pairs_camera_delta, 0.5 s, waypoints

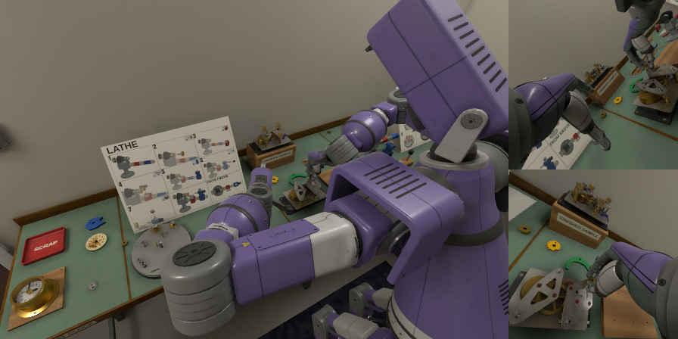R 221 22 930, -2 75 66, -21 -65 73, 8, tips 16 35 124, 24 58 125, 5 58 125, -10 43 56. L 32 61 822, -2 36 93, -10 93 -36, 96, tips 15 12 123, 24 -105 124, 6 -106 125, -10 -40 66. Base. Camera 713, 0 -74 -67

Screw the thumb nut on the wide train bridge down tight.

R: position x=-1 y=+0 z=-1 rotation rx=-0.2 ry=+32.7 rz=+28.1 grip=-8 thumb thumb_x=+2 thumb_y=+15 thumb_z=-5 index index_x=-2 index_y=-8 index_z=-3 middle middle_x=+1 middle_y=-9 middle_z=-4 ring ring_x=+0 ring_y=+0 ring_z=+0 | L: position x=+0 y=+0 z=+0 rotation rx=+0.0 ry=+0.0 rz=+0.0 thumb thumb_x=+0 thumb_y=+0 thumb_z=+0 index index_x=+0 index_y=+0 index_z=+0 middle middle_x=-1 middle_y=+0 middle_z=+0 ring ring_x=+0 ring_y=+0 ring_z=+0 | base forward=+0 left=+0 turn_left=+0.0
